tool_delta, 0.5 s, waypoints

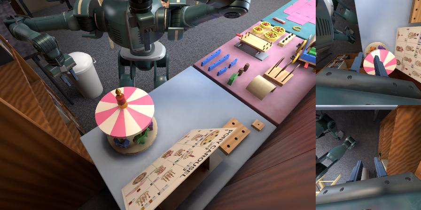R -438 569 535, 1 100 1, -61 2 -79, 35. L -57 360 514, 0 100 0, 35 0 -94, 33. Base. Camera 750, -3 83 56, 100 3 0

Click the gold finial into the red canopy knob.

done
